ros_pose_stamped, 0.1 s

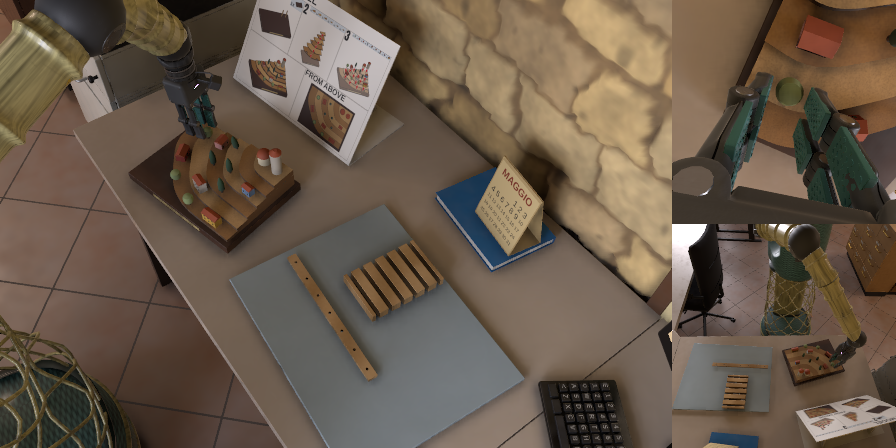R 730 230 79, 6 -11 -99, -87 -50 0, 31. Base. Camera 427 -886 1217, 30 51 -81, 86 -51 0
pose: {position: {x: 0.7301, y: 0.2296, z: 0.0788}, orientation: {x: 0.864, y: -0.500, z: 0.055, w: 0.032}}
gripper: {position: 0.0308}
base: {forward: 0.0000, left: 0.0000, turn_left: 0.000}

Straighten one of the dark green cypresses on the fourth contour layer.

pose: {position: {x: 0.7306, y: 0.2282, z: 0.0976}, orientation: {x: 0.864, y: -0.500, z: 0.055, w: 0.033}}
gripper: {position: 0.0247}
